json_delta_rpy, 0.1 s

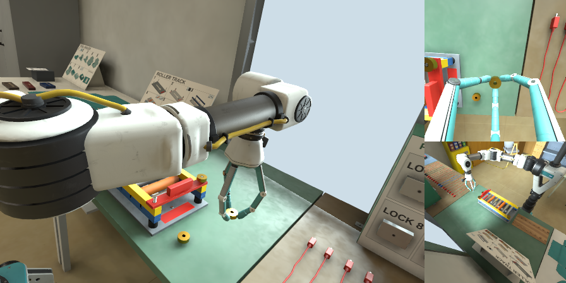R 569 -513 80, 1 -1 -100, -29 -96 0, 24, tips 0 -18 199, 16 9 199, -16 9 199. Base. Camera 195 -814 453, 62 68 -38, 77 -61 16

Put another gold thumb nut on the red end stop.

{"arm": {"position": {"x": -14.0, "y": 11.8, "z": 6.9}, "rotation": {"roll": 0.0, "pitch": 0.1, "yaw": 10.4}, "grip": 0.05}}
